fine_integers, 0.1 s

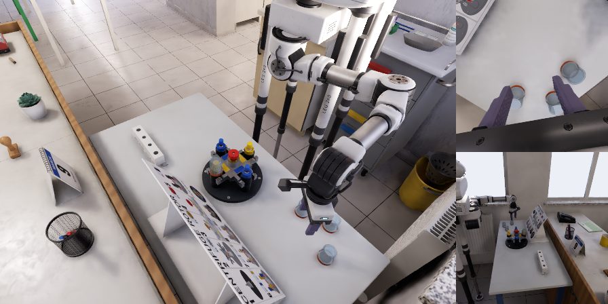R 620 361 125, 0 0 -100, -71 -70 0, 62. Base. Camera 1035 432 774, -51 -44 -74, -68 74 2
61966,36077,12497,28923,-12170,-18,6220,0,0,0

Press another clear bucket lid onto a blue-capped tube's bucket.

61582,40886,10597,29160,-11823,-24,6220,21,1,-1
